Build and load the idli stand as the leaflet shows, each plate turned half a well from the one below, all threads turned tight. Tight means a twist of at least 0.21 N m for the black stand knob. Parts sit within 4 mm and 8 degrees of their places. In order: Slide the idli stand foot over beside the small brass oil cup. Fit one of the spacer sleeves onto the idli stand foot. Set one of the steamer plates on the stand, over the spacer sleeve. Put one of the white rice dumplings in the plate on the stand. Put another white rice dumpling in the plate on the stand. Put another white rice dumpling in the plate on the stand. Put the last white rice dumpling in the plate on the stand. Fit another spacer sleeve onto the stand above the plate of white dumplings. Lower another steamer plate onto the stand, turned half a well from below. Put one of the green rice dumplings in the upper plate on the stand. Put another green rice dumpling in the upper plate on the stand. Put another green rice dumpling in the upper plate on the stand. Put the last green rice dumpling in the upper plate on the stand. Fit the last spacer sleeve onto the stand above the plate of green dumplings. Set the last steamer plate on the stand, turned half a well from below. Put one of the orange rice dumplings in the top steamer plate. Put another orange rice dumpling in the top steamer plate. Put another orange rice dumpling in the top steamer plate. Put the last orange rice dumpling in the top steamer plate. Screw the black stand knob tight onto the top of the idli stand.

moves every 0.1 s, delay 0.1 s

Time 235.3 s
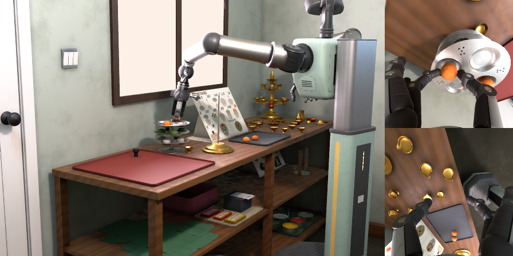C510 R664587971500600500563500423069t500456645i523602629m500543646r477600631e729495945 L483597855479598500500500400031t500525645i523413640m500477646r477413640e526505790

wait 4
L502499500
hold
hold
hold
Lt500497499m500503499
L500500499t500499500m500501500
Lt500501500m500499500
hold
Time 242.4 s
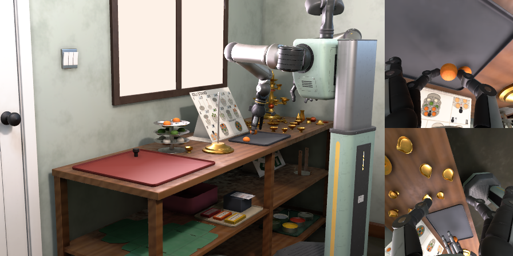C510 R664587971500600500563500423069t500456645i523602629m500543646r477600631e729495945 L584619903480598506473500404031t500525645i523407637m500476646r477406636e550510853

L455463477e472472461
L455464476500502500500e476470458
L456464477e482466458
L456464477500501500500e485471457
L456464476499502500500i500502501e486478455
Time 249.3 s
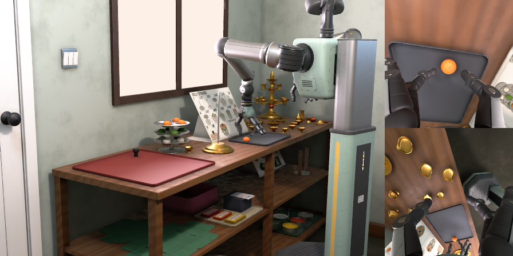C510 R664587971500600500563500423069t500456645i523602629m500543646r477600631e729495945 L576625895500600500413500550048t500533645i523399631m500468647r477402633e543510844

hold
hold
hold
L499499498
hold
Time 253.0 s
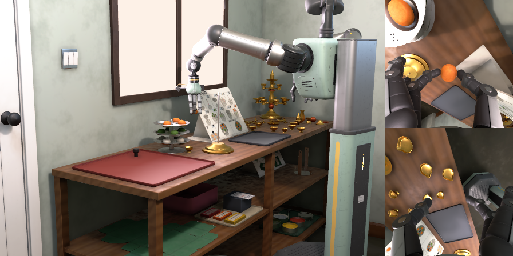C510 R664587971500600500563500423069t500456645i523602629m500543646r477600631e729495945 L502591880500600501492499600031t500525645i523413640m500476646r477414640e531495814

L449485473500521501500e501502504
L453492465500521501500e498507499
L457501456500521501500e494512492
L462507452500521501500e493513487
L467513453500520501500e493515488
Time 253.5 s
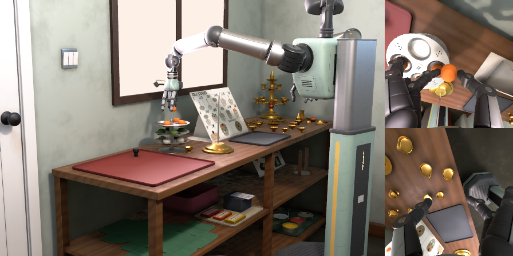C510 R664587971500600500563500423069t500456645i523602629m500543646r477600631e729495945 L473587859500600500534500594031t500525645i523413640m500476646r477414640e529498811

L473516459500518501500e494518492
L484520473500512500500
L495522489
L500514498
hold
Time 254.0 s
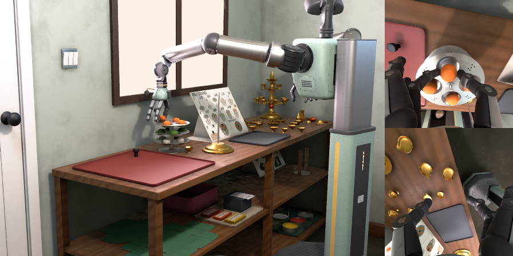C510 R664587971500600500563500423069t500456645i523602629m500543646r477600631e729495945 L465597847501600500550499586031t500525645i523413640m500476646r477414640e527504808

hold
hold
hold
hold
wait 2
L503499500
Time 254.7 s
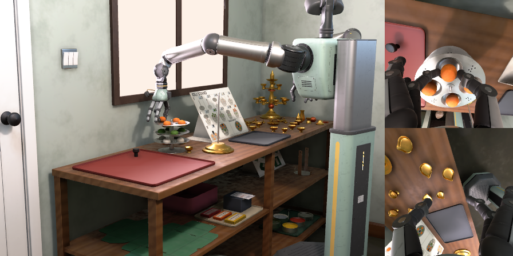C510 R664587971500600500563500423069t500456645i523602629m500543646r477600631e729495945 L465597848501600500550499587031t500525645i523413640m500476646r477414640e527505808

hold
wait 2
L501500499t500498499m500503499
L500501500t500499500m500501500
Lt500501500m500499500
Lt500501500
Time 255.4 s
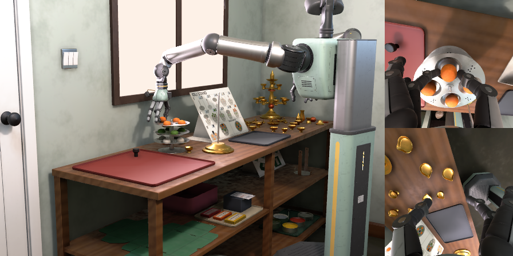C510 R664587971500600500563500423069t500456645i523602629m500543646r477600631e729495945 L465598848501600500550499587032t500525645i523413640m500476646r477414640e527505808

Lt500502500m500499500
Lm500499500
Lt500505500i500499499m500495500r500499499
Lt500505500i500492495m500495500r500492495
L501497499i500488492r500488492
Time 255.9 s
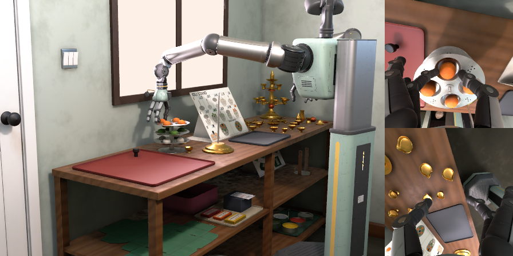C510 R664587971500600500563500423069t500456645i523602629m500543646r477600631e729495945 L465598848501600500550499587039t500529645i523413640m500472647r477413640e527505808

L502494499t500503500i500488492r500488492
L503485500500497501500i500492494r500491494
L505479501500493500500r500495496
L507480503500483500500i500498498r500497498
L508487504500474500500
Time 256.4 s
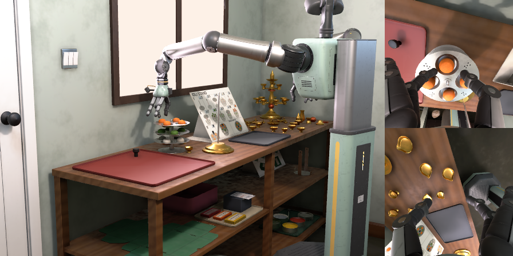C510 R664587971500600500563500423069t500456645i523602629m500543646r477600631e729495945 L466591849500600500543499590046t500532645i523399631m500469647r477399631e528502807

L508492504500471500500
L508494505500470499500i500497497
L509494505500470499500
L510494506500470500500
L510495506500470500500
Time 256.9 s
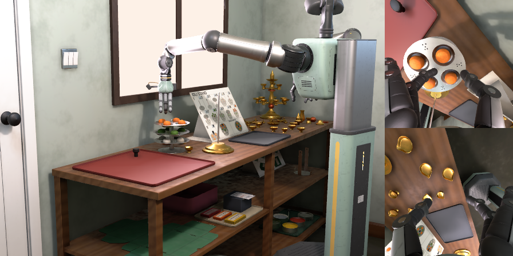C510 R664587971500600500563500423069t500456645i523602629m500543646r477600631e729495945 L470587852500600501489499599046t500532645i523400631m500469647r477398629e527502806

L510495506500470499500
L510494506500470499500e502496504
L510494506500470499500e502494503
L510494506500470500500e501496504
L509495506500471500500e502496504
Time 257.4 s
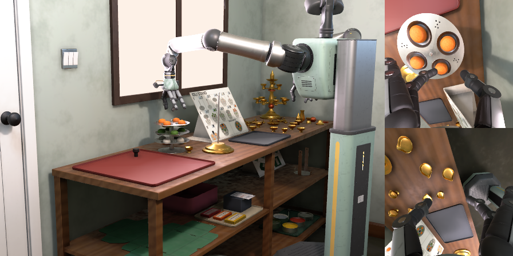C510 R664587971500600500563500423069t500456645i523602629m500543646r477600631e729495945 L475584856500600500433499574046t500532645i523400631m500469647r477398629e528500805

L506497503500482500500
hold
hold
hold
hold
L511502492
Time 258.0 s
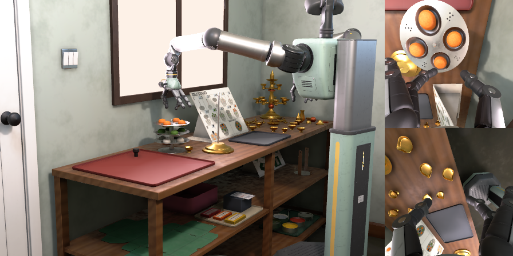C510 R664587971500600500563500423069t500456645i523602629m500543646r477600631e729495945 L477584857500600500422499563046t500532645i523400631m500469647r477398629e528499805

L522506484
L528508478
L531509476
L531510476
L531511476
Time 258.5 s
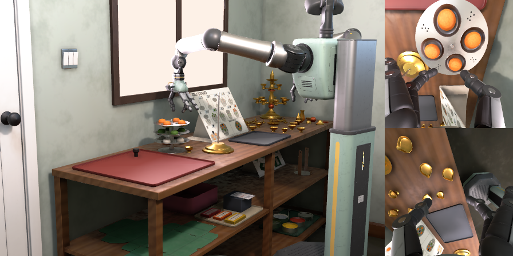C510 R664587971500600500563500423069t500456645i523602629m500543646r477600631e729495945 L487587850499600501422499563046t500532645i523400631m500469647r477398629e526501788

L530512478
L526512481
L516514488e501504490
L507515494
L501511497
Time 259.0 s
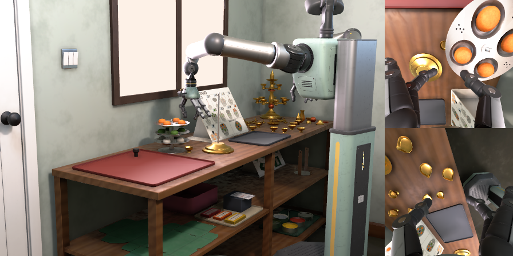C510 R664587971500600500563500423069t500456645i523602629m500543646r477600631e729495945 L501594839499600501422499563046t500532645i523400631m500469647r477398629e527505773

L498507496
L497502495
L497499495
hold
L500498499
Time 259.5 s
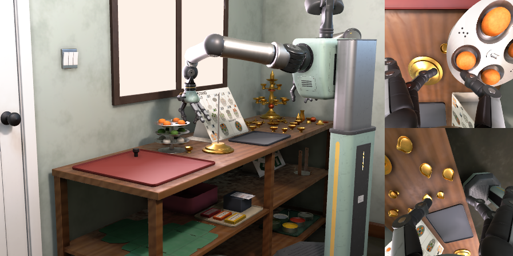C510 R664587971500600500563500423069t500456645i523602629m500543646r477600631e729495945 L500598838500600501422499563046t500532645i523400631m500469647r477398629e527507772

L502494501
L504488503
L504481502
L503476500
L502476499e502487503
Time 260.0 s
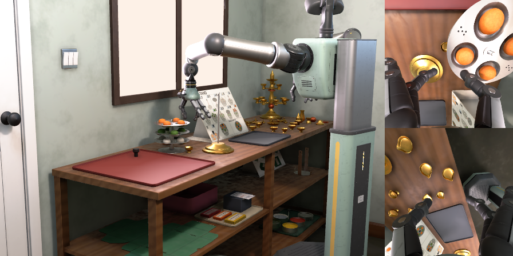C510 R664587971500600500563500423069t500456645i523602629m500543646r477600631e729495945 L501592838499600501422499563046t500532645i523400631m500469647r477398629e528504772

L501480500e502485505
L501488500e501491505
L501496499e500497504
hold
hold
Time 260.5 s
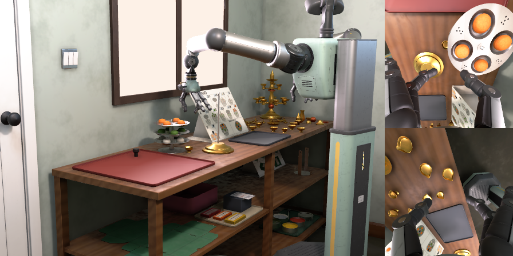C510 R664587971500600500563500423069t500456645i523602629m500543646r477600631e729495945 L501585839500600501422499563046t500532645i523400631m500469647r477398629e529500772

hold
L496497503500489500500
L490495506500479500500
L488494508500475500500
L488494508500474500500
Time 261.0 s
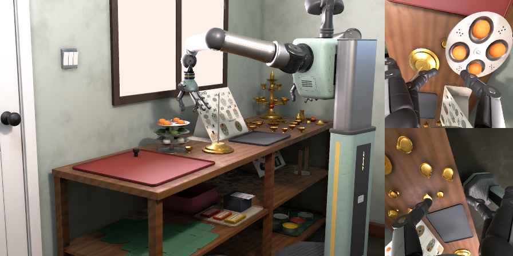C510 R664587971500600500563500423069t500456645i523602629m500543646r477600631e729495945 L498584840500600500411499546046t500532645i523400631m500469647r477398629e528500774

L489494508500474500500e500489518
L489494507500475500500e501487517
L488493507500476500500
L490494506500478500500
L494497504500486500500
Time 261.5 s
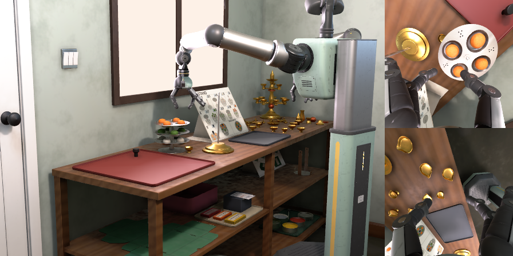C510 R664587971500600500563500423069t500456645i523602629m500543646r477600631e729495945 L491581845500600500400500501046t500532645i523400631m500469647r477398629e528496782

hold
hold
hold
hold
hold
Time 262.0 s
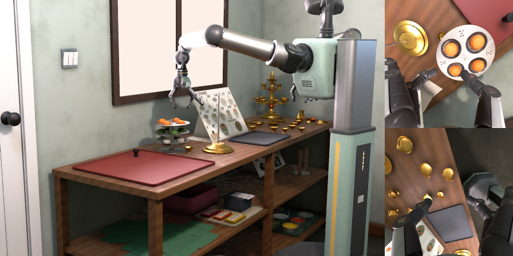C510 R664587971500600500563500423069t500456645i523602629m500543646r477600631e729495945 L490581846500600500400500493046t500532645i523400631m500469647r477398629e528496784

L501499499 B498506499
B495515498
B491527496
B487537496
B484546495
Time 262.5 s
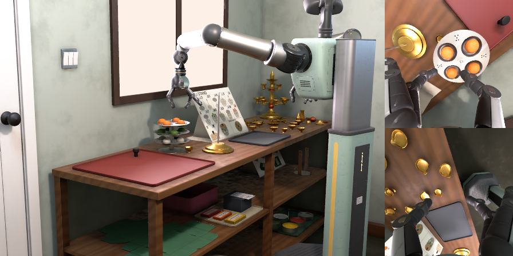C510 R661587965500600499563499422069t500456645i523602629m500543646r477600631e727495939 L486581841499600499400499494046t500532645i523400631m500469647r477398629e524496779

B481553494
B480558492
B479562491
B479562492
B479560493
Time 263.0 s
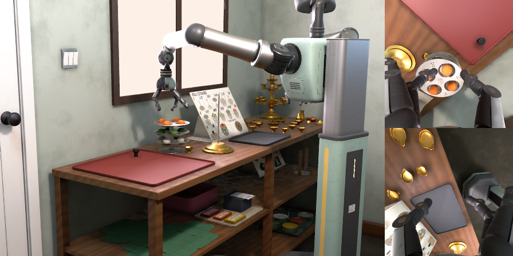C510 R648587937500600500561500421069t500456645i523602629m500543646r477600631e714495911 L470581817499600500400499496046t500532645i523400631m500469647r477398629e507496757

B479559493
B481554493
B484547494
B487539495
B490529496
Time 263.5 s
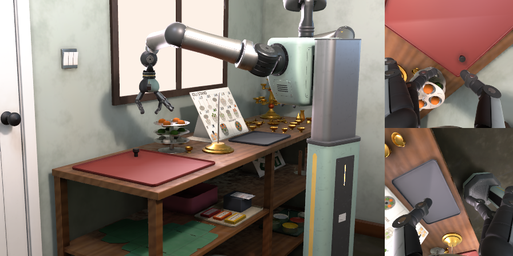C510 R634586910501600500559500419069t500456645i523602629m500543646r477600631e699495883 L453581795500600500400500499046t500532645i523400631m500469647r477398629e489496734

B493519497
B497508499
hold
hold
hold
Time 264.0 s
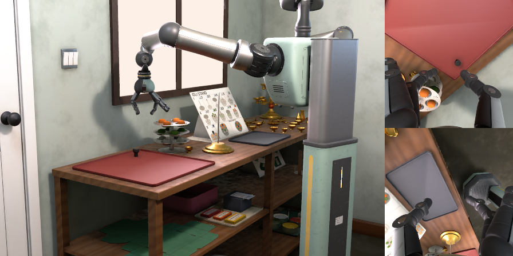C510 R631587905500600500558500419069t500456645i523602629m500543646r477600631e695495874 L450581791500600500400500499046t500532645i523400631m500469647r477398629e483496727

hold
hold
L498506501500487500500
L496512505500475500500
L494515507500470500500
